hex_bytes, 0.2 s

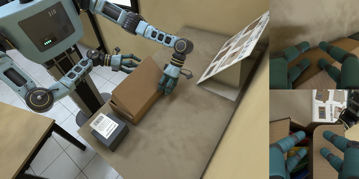R -71 525 575, 94 34 -6, 32 -91 -26, 30, tips 18 -23 131, 19 24 131, -19 20 130, -19 -23 131. L 58 599 453, -42 79 -45, -50 -62 -61, 15, tips 19 16 131, 19 -16 131, -19 -16 131, -19 16 131. Base. Camera 659, -12 78 62, 99 16 0

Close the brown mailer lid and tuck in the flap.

8028147FD86D8038529D98007978018008667FF800874808800796800800800800800800800DBE800800800800800800800800800800800800800800800
